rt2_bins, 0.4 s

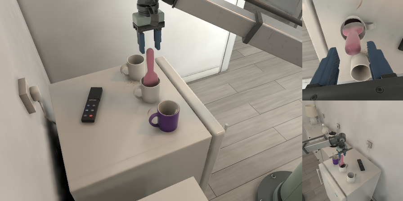R 763 -494 1097, 1 9 -100, 100 0 1, 48. Camera 1047 181 1563, -28 -65 -71, -92 40 -1

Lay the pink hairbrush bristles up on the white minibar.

0 129 130 115 123 131 128 129
